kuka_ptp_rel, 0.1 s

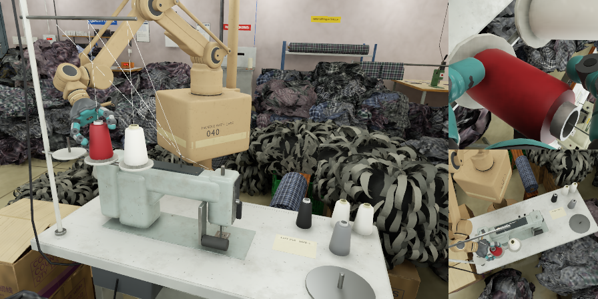R joints 77 60 136 44 93 -51, 315 -591 1167, 66 20 -72, 71 -49 51, 82, tips 0 -49 119, 46 26 120, -46 26 120. Torso joints 390. Camera 1302 -861 1458, -75 58 -33, 60 80 3

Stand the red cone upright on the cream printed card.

GRIP(73.6)
SET_thumb({thumb_x 0.0, thumb_y 1.4, thumb_z 0.0})
SET_index({index_x -1.0, index_y -0.6, index_z 0.0})
SET_middle({middle_x 1.0, middle_y -0.6, middle_z 0.0})
